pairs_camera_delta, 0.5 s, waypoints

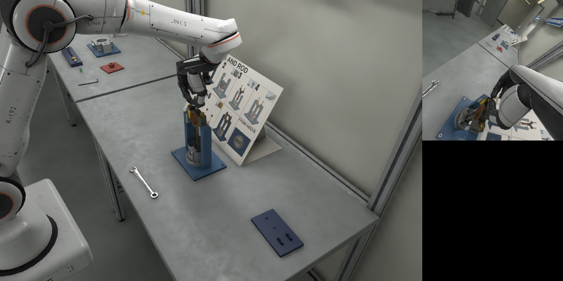R -60 -119 1057, 1 78 62, -53 -53 67, 0, tips 24 51 156, 26 79 157, 9 63 107, -14 58 95, -31 56 85. Base. Camera 778, 0 -79 -62

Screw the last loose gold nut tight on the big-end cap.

position x=+0 y=+0 z=+0 grip=+5 thumb thumb_x=-2 thumb_y=-4 thumb_z=-1 index index_x=+4 index_y=+5 index_z=+0 middle middle_x=+0 middle_y=+0 middle_z=+0 ring ring_x=+0 ring_y=+0 ring_z=+0 little little_x=+0 little_y=+0 little_z=-1 | base forward=+0 left=+0 turn_left=+0.0
